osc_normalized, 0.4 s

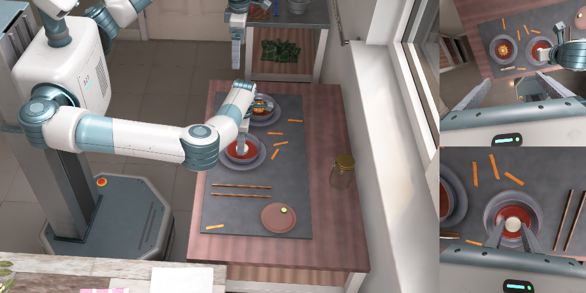R 586 60 49, 0 0 -100, 0 -100 0, 44. L 548 236 323, 0 0 -100, 0 -100 0, 128. Base. Camera 677 -1031 1255, -10 66 -74, 99 14 -1

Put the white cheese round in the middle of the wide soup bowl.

[-0.002, 0.001, -0.006, 0.000, 0.000, 0.000, 0.08, 0.000, 0.000, 0.000, 0.000, 0.000, 0.000, -1.00, 0.000, 0.000, 0.000]
